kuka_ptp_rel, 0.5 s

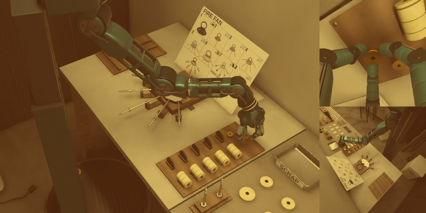R joints 23 38 61 -12 -60 -162, 598 -246 54, 0 -1 -100, -78 63 -1, 21, tips 0 -18 152, 16 9 152, -17 10 152. Torso joints 670. Base. Camera -40 -1200 1324, 20 67 -71, 96 -27 1

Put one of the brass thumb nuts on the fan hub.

PTP_REL {A1 -10.73, A2 -16.75, A3 31.52, A4 2.58, A5 -14.15, A6 -5.10}
GRIP(6.2)
